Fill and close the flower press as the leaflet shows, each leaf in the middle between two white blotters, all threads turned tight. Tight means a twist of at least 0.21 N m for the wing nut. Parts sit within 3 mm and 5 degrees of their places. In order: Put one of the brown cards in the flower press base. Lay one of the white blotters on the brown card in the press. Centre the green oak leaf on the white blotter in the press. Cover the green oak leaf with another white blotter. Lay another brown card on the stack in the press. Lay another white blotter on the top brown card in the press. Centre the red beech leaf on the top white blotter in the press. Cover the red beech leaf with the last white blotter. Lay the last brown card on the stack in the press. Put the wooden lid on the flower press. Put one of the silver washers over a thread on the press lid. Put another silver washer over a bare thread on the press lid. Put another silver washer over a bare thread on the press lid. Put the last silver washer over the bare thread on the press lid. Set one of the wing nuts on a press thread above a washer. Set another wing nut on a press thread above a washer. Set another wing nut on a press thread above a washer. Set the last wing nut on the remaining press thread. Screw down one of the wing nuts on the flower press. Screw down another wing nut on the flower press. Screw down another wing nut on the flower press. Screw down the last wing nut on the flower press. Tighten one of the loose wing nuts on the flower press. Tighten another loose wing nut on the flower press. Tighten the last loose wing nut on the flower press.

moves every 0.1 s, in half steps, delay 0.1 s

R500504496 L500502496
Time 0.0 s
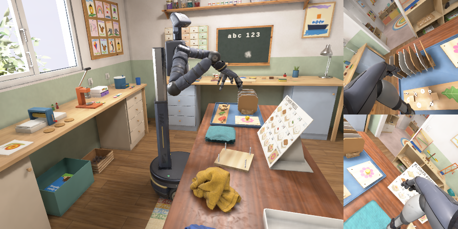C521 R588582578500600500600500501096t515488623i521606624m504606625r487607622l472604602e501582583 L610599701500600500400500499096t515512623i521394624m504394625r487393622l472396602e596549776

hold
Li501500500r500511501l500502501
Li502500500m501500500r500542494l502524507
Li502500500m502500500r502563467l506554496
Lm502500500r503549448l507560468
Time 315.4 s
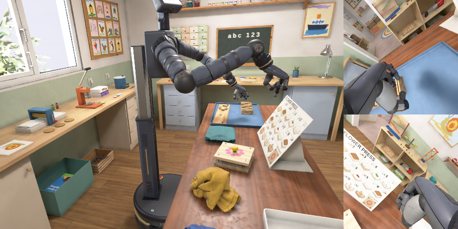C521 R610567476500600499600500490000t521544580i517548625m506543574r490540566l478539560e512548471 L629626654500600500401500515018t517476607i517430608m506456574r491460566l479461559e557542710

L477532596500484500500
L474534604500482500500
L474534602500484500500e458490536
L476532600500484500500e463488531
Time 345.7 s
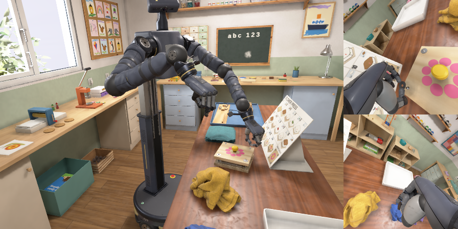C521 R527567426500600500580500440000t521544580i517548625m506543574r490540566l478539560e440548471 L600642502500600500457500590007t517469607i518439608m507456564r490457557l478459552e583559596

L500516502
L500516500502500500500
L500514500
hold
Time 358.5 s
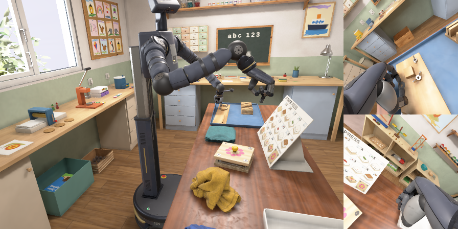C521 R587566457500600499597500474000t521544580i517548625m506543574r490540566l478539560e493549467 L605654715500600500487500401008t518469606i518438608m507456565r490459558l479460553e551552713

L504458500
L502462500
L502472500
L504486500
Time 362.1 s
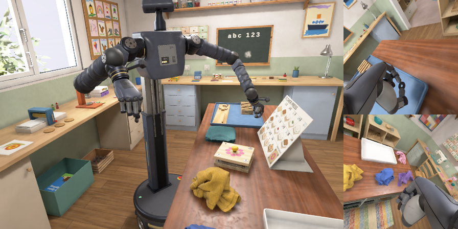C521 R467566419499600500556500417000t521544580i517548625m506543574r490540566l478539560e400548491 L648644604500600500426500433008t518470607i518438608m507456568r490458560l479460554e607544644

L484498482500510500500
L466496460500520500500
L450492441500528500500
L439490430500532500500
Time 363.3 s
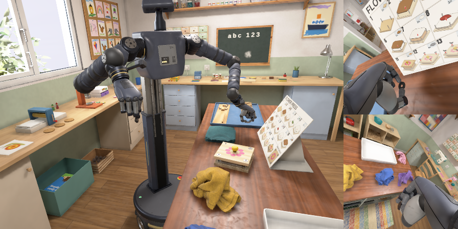C521 R467566419499600500556500417000t521544580i517548625m506543574r490540566l478539560e399548491 L615637567501600501400501491008t518470607i518438608m507456568r490458560l479460554e607551634

L435490425498536502500e496518457
L435490425500536502500e496518455
L433490425500538500500e495518451
L433490425500536500500e493518449
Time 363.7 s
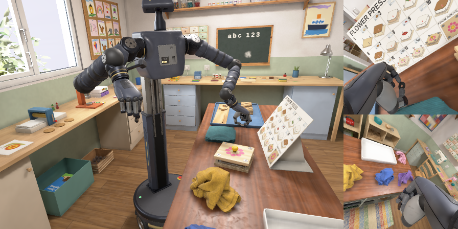C521 R467567419499600500556500417000t521544580i517548625m506543574r490540566l478539560e399548491 L600634551500600501402500518008t518470607i518438608m507456568r490458560l479460554e607555625

L435490425498536500500e493514447
L435490425500536502500e491512445
L435488425500538502500e490510443
L435492427500536500500e488508443
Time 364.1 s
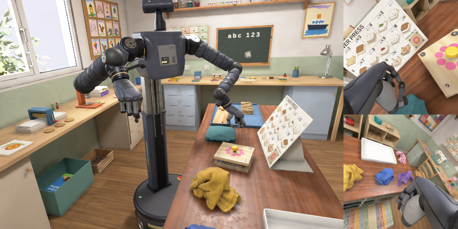C521 R466566419499600500556500417000t521544580i517548625m506543574r490540566l478539560e400548491 L586631535500600501410500544008t518470607i518438608m507456568r490458560l479460554e605559613

L438504432498534500500e483510444
L446516438498530500500
L462538458500522502500
L478550476500514502500
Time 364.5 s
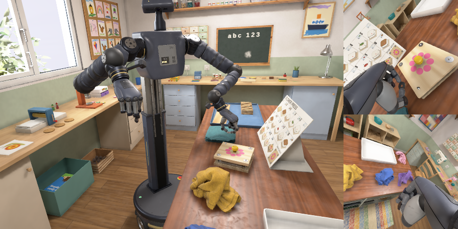C521 R466567419500600500556500417000t521544580i517548625m506543574r490540566l478539560e400548491 L573633520501600500423500564008t518470607i518438608m507456568r490458560l479460554e601562601

L491552489i501504497l500500501
L496542498t499498499
L500524500i501504498m500500499r500500499l500499500
Lt499499499
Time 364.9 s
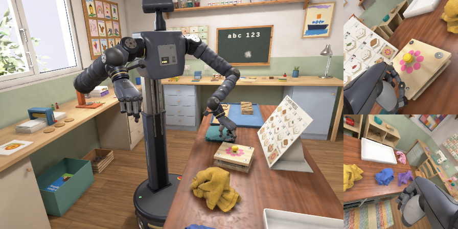C521 R467566419499600500556500417000t521544580i517548625m506543574r490540566l478539560e400548491 L571642518500600500426500567008t517470607i518438608m507456568r490458560l479460555e597566598

L502502500m500501500l501500500
Lr500500501
Lm500500501
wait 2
L500502502
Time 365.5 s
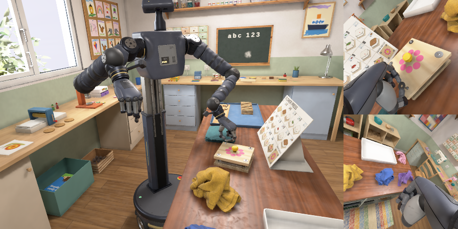C521 R467566419500600500556500417000t521544580i517548625m506543574r490540566l478539560e400548491 L571642518500600500426500567008t517470607i518438608m507456568r490458561l479460555e596566598

hold
hold
hold
L498508500
L494514499e497500494
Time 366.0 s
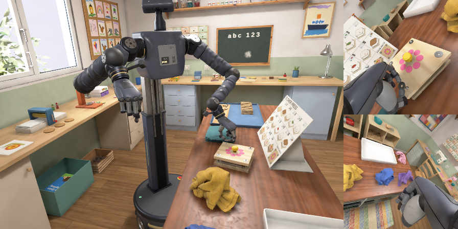C521 R466566419500600500556500417000t521544580i517548625m506543574r490540566l478539560e400548491 L571642519500600500426500567008t517470607i518438608m507456568r490458561l479460555e596567598

L494516499e497500494
L498514500e498502496
L500516502
L502514500
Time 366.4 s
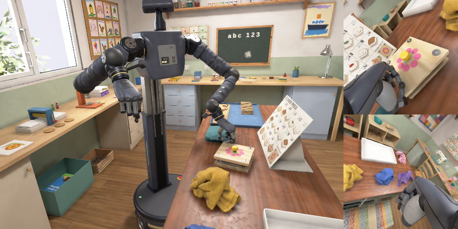C521 R466567419500600500556500417000t521544580i517548625m506543574r490540566l478539560e399548491 L570645519500600500426500567008t517470607i518438608m507456568r490458561l479460555e595567597

hold
hold
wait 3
L502506502
L502508502t500499499i500502499
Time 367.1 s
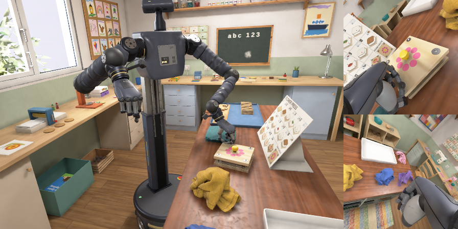C521 R466566419500600500556500417000t521544580i517548625m506543574r490540566l478539560e400548491 L570646518500600500426500567008t517470607i518438608m507456568r490458561l479460555e595568597

Li500501500
L500504500t500501500i500499500
Lt500503501i500498500
Lt500504501i500496500
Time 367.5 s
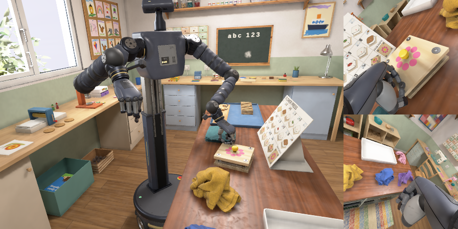C521 R466566419500600500556500417000t521544580i517548625m506543574r490540566l478539560e400548491 L570647519500600500426500567008t517470607i518438608m507456568r490458561l479460555e595568597

Lt500504500i499494500m500500503r500500502l500500502
Lt500502499m500500504r500502503l500501503
Lm500500504r500502503l500501504
Lm500500503r500501503
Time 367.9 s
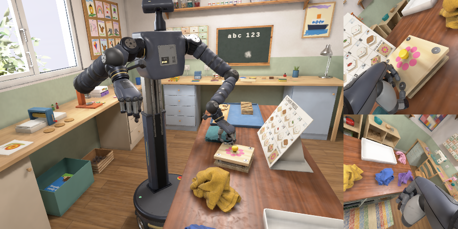C521 R466566419500600500556500417000t521544580i517548625m506543574r490540566l478539560e400548491 L570647519500600500426500567016t517474607i517432608m507456571r490460563l479460557e595568597

hold
L502500500t500502500i500498500
L502488500r500500501
L502474500i500499500m499500501
L502464500
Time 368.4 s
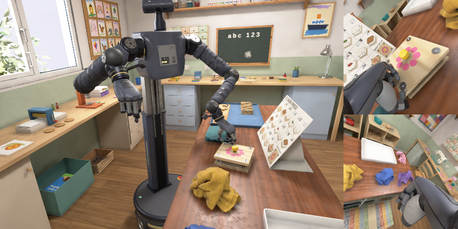C521 R466567419500600500556500417000t521544580i517548625m506543574r490540566l478539560e400548491 L570646519500600500426500567018t517476606i517430608m507456573r490460565l479461559e595568597

L500458500
L500452500e518476500
L502450500e518474498
L502458500e514478499
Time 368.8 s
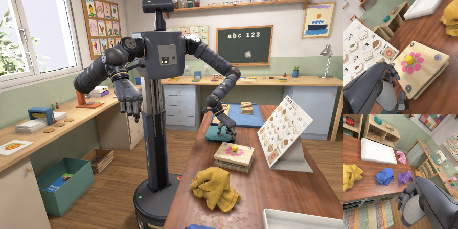C521 R466566419500600500556500417000t521544580i517548625m506543574r490540566l478539560e400548491 L570636519500600500426500567018t517476606i517430608m506456574r490460566l479461559e598564598

L500472500
L500486500
L502496500
hold
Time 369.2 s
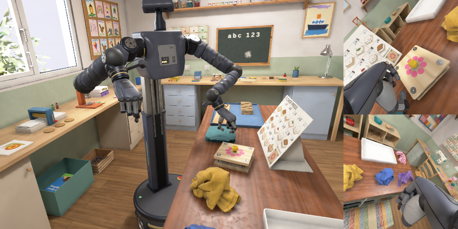C521 R466566419500600500556500417000t521544580i517548625m506543574r490540566l478539560e399548491 L570629519500600500426500567018t517476606i517430608m506456574r490460566l479461559e600561598

hold
hold
Lt500502504i499496506
Lt501511513i498486514
Lt502523517i498473515
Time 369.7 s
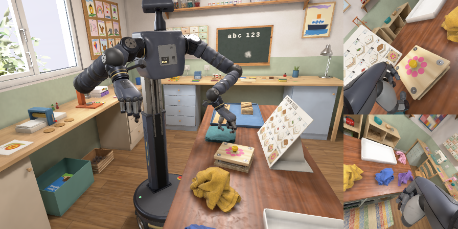C521 R466566419500600500556500417000t521544580i517548625m506543574r490540566l478539560e399548491 L570629519500600500426500567025t518480612i516424616m506456574r490460566l479461559e600561598

Lt498530512i500471508
Lt498523503
Lt497512499
Lt499505499
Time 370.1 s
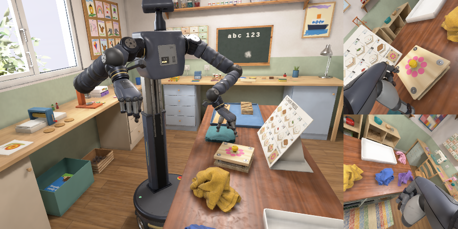C521 R466566419500600500556500417000t521544580i517548625m506543574r490540566l478539560e399548491 L570629519500600500426500567069t516509624i515395624m506456574r490460566l479461559e600561598

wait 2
B500500505
B500500513
B500500524
R506502501 B500500533
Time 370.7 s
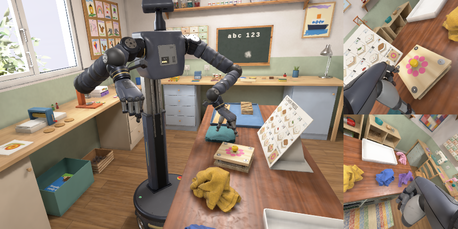C521 R469567419500600500558500418000t521544580i517548625m506543574r490540566l478539560e401548490 L571629520500600500425500566072t515512623i516395624m506456574r490460566l479461559e600561600

B500500542
L504504502 B500500550
R504500502 B500500557
L502502502 B500500564
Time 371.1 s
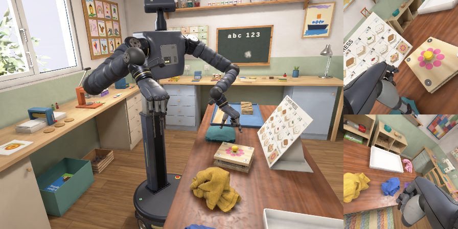C521 R491567419500600500567500426000t521544580i517548625m506543574r490540566l478539560e415548481 L581629532500600500418500557072t515512623i516395624m506456574r490460566l479461559e600561614

B500500570
R504502502 L502502502 B500500575
B500500578
B500500581
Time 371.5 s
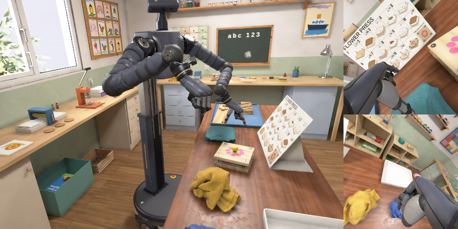C521 R528567426500600500581500441000t521544580i517548625m506543574r490540566l478539560e441548471 L593629554500600500408500539072t515512623i516395624m506456574r490460566l479461559e594561639

B500500582
L500502502 B500500583
B500500582
B500500580
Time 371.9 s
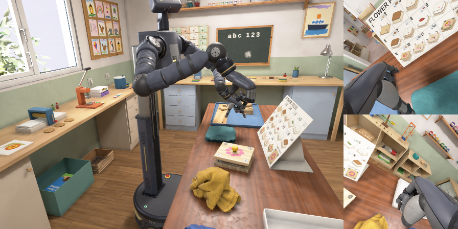C521 R569567444500600500593500462000t521544580i517548625m506543574r490540566l478539560e474548466 L600629584500600500401500515072t515512623i516395624m506456574r490460566l479461559e582561666

B500500576
B500500572
B500500567
B501500562
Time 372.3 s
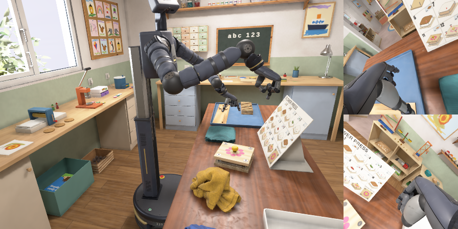C521 R602566469500600499599500484000t521544580i517548625m506543574r490540566l478539560e507549470 L601629613500600500400500492072t515512623i516395624m506456574r490460566l479461559e564561688

B501500555
R484494500 L488498503500500498500 B500500546
L490498499 B499500537
R492500495 B499500528
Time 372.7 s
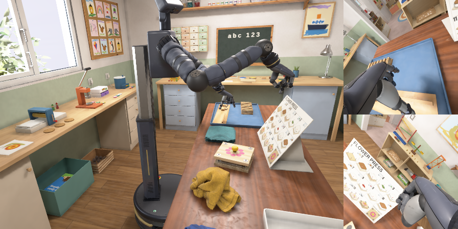C521 R623567492500600499600500501000t521544580i517548625m506543574r490540566l478539560e526548475 L598629633500600500403500476072t515512623i516395624m506456574r490460566l479461559e549561702

R503506494 B500500518
L506504497 B500500508
R502506496 L504504496
hold
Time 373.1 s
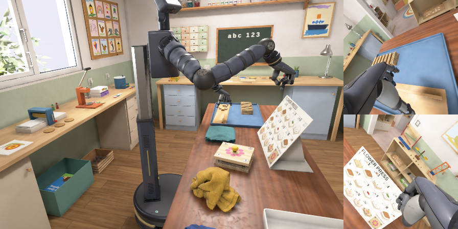C521 R629566500500600499600500507000t521544580i517548625m506543574r490540566l478539560e533548478 L596629640500600500405500470072t515512623i516395624m506456574r490460566l479461559e542561706

hold
hold
hold
R504504500
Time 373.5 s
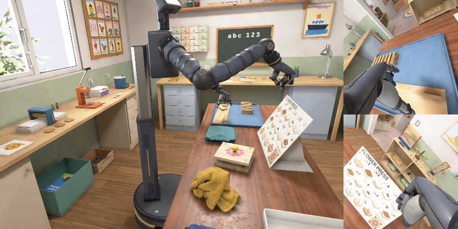C521 R628566500500600499600500507000t521544580i517548625m506543574r490540566l478539560e533548478 L595629640500600500405500470072t515512623i516395624m506456574r490460566l479461559e542561705

hold
hold
hold
L506504523t500499500i500501500
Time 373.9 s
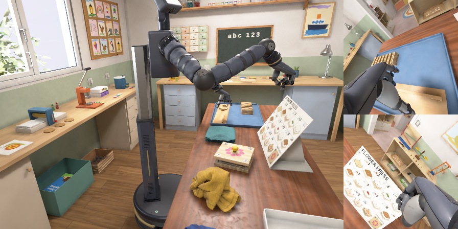C521 R629567500500600499600500507000t521544580i517548625m506543574r490540566l478539560e533548478 L596629640500600500405500470072t515512623i516395624m506456574r490460566l479461559e542561705

L515506550t499490501i499509501
L525506577500502500500t499488501i499512501
L527506593t500485501i500515501e473464552
L528508601500502500500t500487500i500514500e471462551
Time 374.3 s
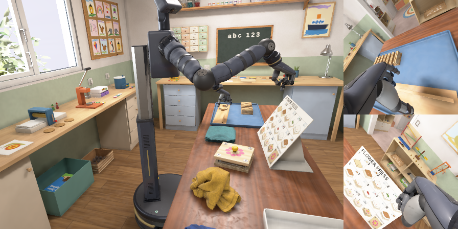C521 R629567500500600499600500507000t521544580i517548625m506543574r490540566l478539560e533548478 L599630649500600500404500471059t515503624i515404625m506456574r490460566l479461559e539559711

L530508601500502500500t500488500i500513500e471462547
L532508602500502500500t500487500i500512500
L532508602500502500500t500496500i500503500m500500499
L532508602t501493500i501506500m501500497r500500498l500500498
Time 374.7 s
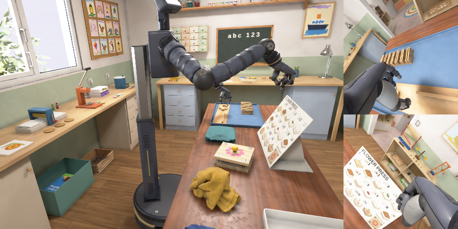C521 R628566500500600499600500507000t521544580i517548625m506543574r490540566l478539560e533548478 L605631671500600500404500472034t515487624i515421625m506456574r490460566l479461559e533551721

L532506602500502500500t500498500i500502500m501500500r499500500l500500501
L530506603t500497500m500500501r500500501e486472521
L530508601500502498500t500498500i500504500r500500501l500500501e492474515
L527516591t500499500i499500500
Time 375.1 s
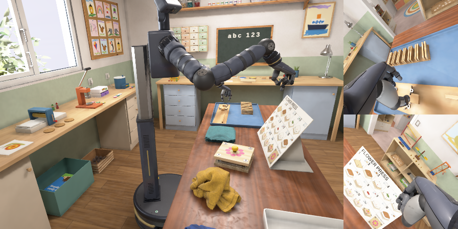C521 R628566500500600499600500507000t521544580i517548625m506543574r490540566l478539560e533548478 L612632693499600500403499474027t515483625i515425625m506456574r490460566l479461559e529546726

L524526579500502500500i500499500
L518542558
L512550537
L504548517
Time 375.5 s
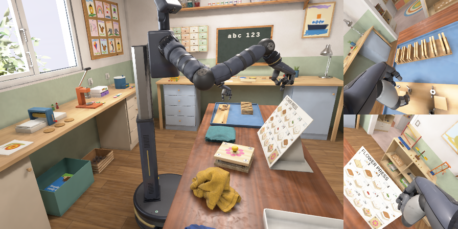C521 R628566500500600499600500507000t521544580i517548625m506543574r490540566l478539560e533548478 L617638710500600500403500475026t515482625i515425625m506456574r490460566l479461559e530546725

L501538506
L500522500
L500508500
hold
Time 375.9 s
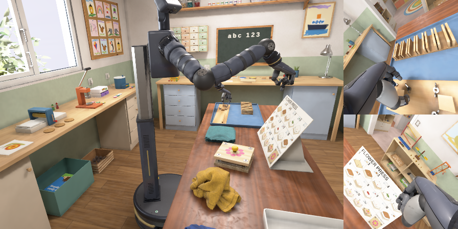C521 R629567500500600499600500507000t521544580i517548625m506543574r490540566l478539560e533548478 L618645712500600500403500475026t515482625i515425625m506456574r490460566l479461559e532550722

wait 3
L500502498
hold
L500502498
hold
hold
L502514500
L502526500
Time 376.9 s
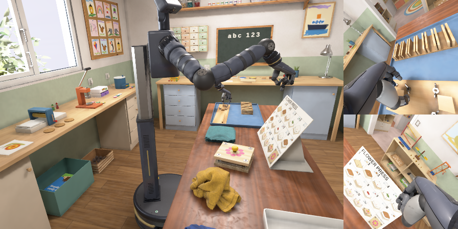C521 R629567500500600499600500507000t521544580i517548625m506543574r490540566l478539560e533548478 L618645712500600500403500475026t515482625i515425625m506456574r490460566l479461559e532550722

L500530500
L500528502
L502522500500500498500
L500518498
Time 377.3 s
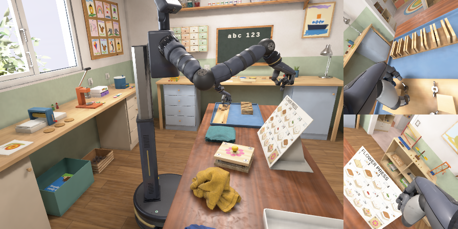C521 R629567500500600499600500507000t521544580i517548625m506543574r490540566l478539560e533548478 L618651712500600500403500475026t515482625i515425625m506456574r490460566l479461559e533553720

hold
hold
hold
Lt500496500i500504500
Lt500489500i500511500
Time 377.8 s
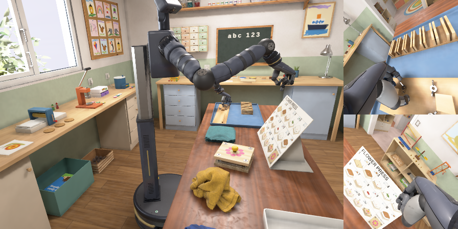C521 R629567500500600499600500507000t521544580i517548625m506543574r490540566l478539560e533548478 L618653712500600500403500475026t515482625i515425625m506456574r490460566l479461559e533555719

Lt500495499i500504499
Lt500498500i500502500
Lt500497499i500504499
Lt500492499i500509499m500500497r500500498l500500498
